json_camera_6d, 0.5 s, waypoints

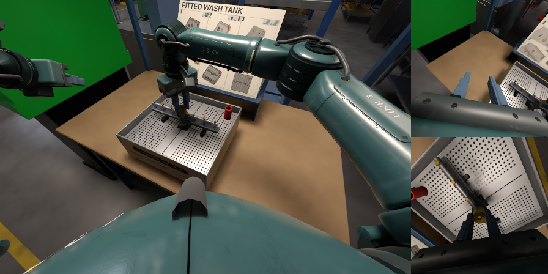R -80 -102 520, -1 64 77, -75 51 -43, 26. L -370 -150 417, -7 -18 98, 100 -6 6, 40. Base. Head -4 50. Camera 531, 0 -64 -77
{"right": {"position": [-0.080, -0.102, 0.520], "rotation": [0.662, 0.576, -0.479, -0.749, 0.505, -0.428], "gripper": 0.026}, "left": {"position": [-0.370, -0.150, 0.417], "rotation": [-0.045, -0.981, -0.188, 0.996, -0.058, 0.064], "gripper": 0.040}, "base": [0.000, 0.000, 0.000], "head": [-0.071, 0.871]}

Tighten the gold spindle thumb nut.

{"right": {"position": [-0.080, -0.102, 0.521], "rotation": [-0.342, 0.723, -0.601, -0.940, -0.264, 0.218], "gripper": 0.016}, "left": {"position": [-0.370, -0.150, 0.417], "rotation": [-0.045, -0.981, -0.188, 0.996, -0.058, 0.064], "gripper": 0.040}, "base": [0.000, 0.000, 0.000], "head": [-0.072, 0.869]}
